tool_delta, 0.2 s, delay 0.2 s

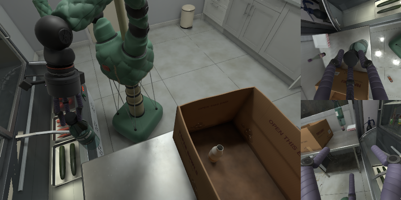R -513 587 710, 36 17 -92, -86 -32 -40, 102. L -269 413 267, -15 92 -36, -60 21 77, 40. Camera 852, -4 78 62, 100 5 0

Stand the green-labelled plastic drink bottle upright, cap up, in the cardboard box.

R500500500 L436430428506494488496
